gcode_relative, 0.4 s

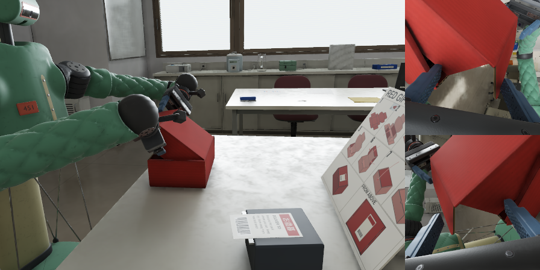R 660 -71 910, -34 82 -46, 53 -23 -81, 91. L 592 144 901, 10 -88 -46, -36 -46 81, 89. Base. Camera 1106 -775 1142, -38 88 -28, 92 39 -3

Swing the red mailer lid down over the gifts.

T1 G91 G1 X1.1 Y5.6 Z-8.1
T2 G91 G1 X16.9 Y6.9 Z7.2 A-1.5 B2.3 C0.5 S102.0
